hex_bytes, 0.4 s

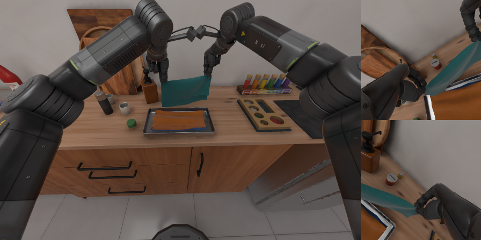R 128 224 551, 0 100 0, -20 0 98, 0, tips 15 40 125, 25 49 125, 8 53 126, -10 43 56, -22 42 51. L -69 223 478, 0 100 0, 20 0 -98, 0, tips 16 -43 122, 24 -55 125, 6 -54 123, -10 -43 56, -22 -42 51. Base. Head 0 36. Camera 414, 0 68 73, 100 0 0

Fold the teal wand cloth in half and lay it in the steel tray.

85F7168118017FE846FFF80080080080080080080080080080080080080080080079D88B8178037FD862FFF800800800800800800800800800800800800800800800800800800800800
